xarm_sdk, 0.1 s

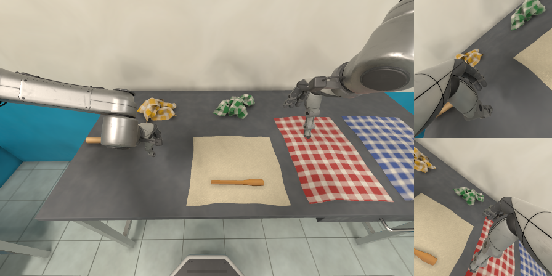R 483 -249 1082, 0 0 -100, 100 0 0, 104, tips 9 -10 133, 25 112 135, 7 113 135, -11 113 131. L 529 198 890, 4 0 -100, -100 -1 -4, 44, tips 14 -21 134, 25 -81 135, 7 -81 135, -11 -82 131. Base. Head 0 48. Camera 134 0 1386, 67 0 -75, 0 -100 0
right.set_servo_cartesian([482.8, -248.6, 1081.5, -179.9, -0.1, 90.0])
right.set_gripper_position(850)
right.move_thumb(8.8, -10.0, 133.1)
right.move_index(24.9, 112.2, 134.9)
right.move_middle(6.5, 112.7, 135.3)
right.move_ring(-11.4, 113.1, 131.3)
left.set_servo_cartesian([529.5, 198.4, 890.1, -178.0, 0.1, -89.6])
left.set_gripper_position(362)
left.move_thumb(13.7, -20.6, 133.6)
left.move_index(25.2, -81.0, 135.2)
left.move_middle(7.0, -81.0, 135.1)
left.move_ring(-11.1, -82.0, 131.1)
base.move(0.0, 0.0, 0.0)
head.move(0.0, 48.0)

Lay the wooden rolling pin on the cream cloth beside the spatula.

right.set_servo_cartesian([482.8, -248.5, 1081.5, -180.0, -0.1, 90.0])
left.set_servo_cartesian([548.6, 246.5, 891.2, -178.0, 0.1, -89.2])
left.set_gripper_position(385)
left.move_thumb(13.9, -19.6, 133.6)
left.move_index(25.2, -82.9, 135.2)
left.move_middle(7.0, -82.6, 135.1)
left.move_ring(-11.1, -82.7, 131.2)
base.move(0.1, 0.0, 0.0)
head.move(-0.1, 47.9)
